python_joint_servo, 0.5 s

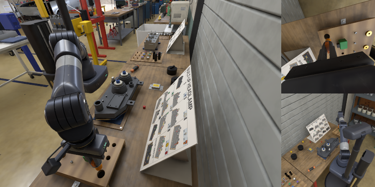R joints 55 72 20 0 88 33, 451 -550 995, 0 -1 -100, -100 -4 0, 11. Torso joints 561. Base. Camera 649 -701 1417, -20 76 -63, 97 23 -3
arm.servo_j([0.952, 1.255, 0.341, -0.003, 1.538, 0.574])
arm.gripper.move(0.011)
torso.move(0.561)
base.move(0.000, 0.000, 0.000)

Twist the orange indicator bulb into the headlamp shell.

arm.servo_j([0.929, 0.897, 0.924, 0.001, 1.318, 0.085])
arm.gripper.move(0.000)
